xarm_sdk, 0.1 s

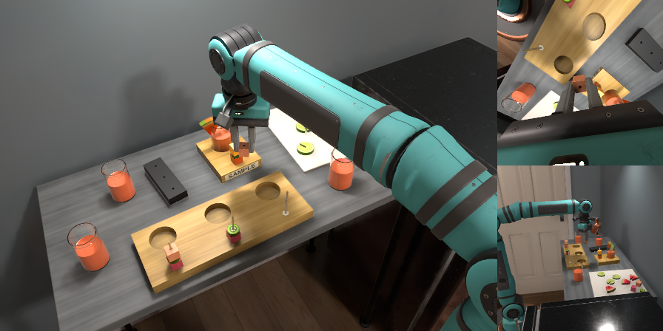R 555 175 1041, 1 0 -100, 41 91 0, 22. Base. Camera -83 330 1625, 69 -18 -70, -29 -96 -5
arm.set_servo_cartesian([555.3, 174.8, 1040.7, 180.0, 0.5, 156.0])
arm.set_gripper_position(169)
base.move(0.0, 0.0, 0.0)

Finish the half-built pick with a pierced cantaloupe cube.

arm.set_servo_cartesian([476.2, 221.2, 1045.6, 179.7, 0.0, 182.0])
arm.set_gripper_position(140)
base.move(-0.2, 0.0, 0.0)
